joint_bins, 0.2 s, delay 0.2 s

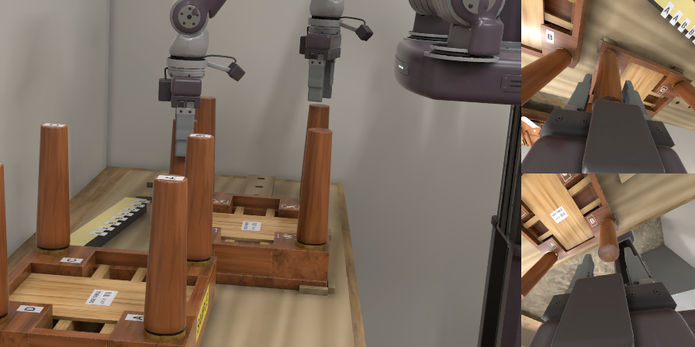R joints -35 15 26 120 0 19 51, 302 -21 1159, 0 0 -100, -29 -96 0, 58. L joints 10 64 -9 89 0 37 0, 536 274 1090, 0 0 -100, 17 -99 0, 58. Torso joints 955. Base. Camera 329 1748 1391, 5 -97 -22, -100 -6 6

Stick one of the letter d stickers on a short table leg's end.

128 128 128 128 128 128 128 157 128 128 128 128 128 128 128 157 128 128 128 128
